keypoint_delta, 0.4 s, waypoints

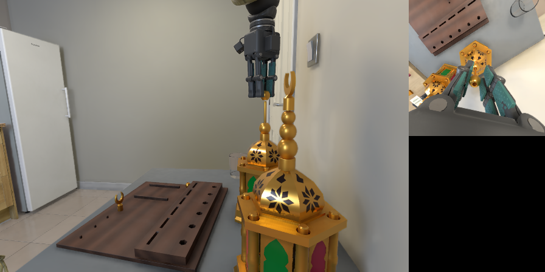R 155 -25 595, 0 100 0, 88 0 48, 24. Base. Camera 334, 0 16 99, 100 3 0

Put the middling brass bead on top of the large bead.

R500528500506499502496499497 B500500500
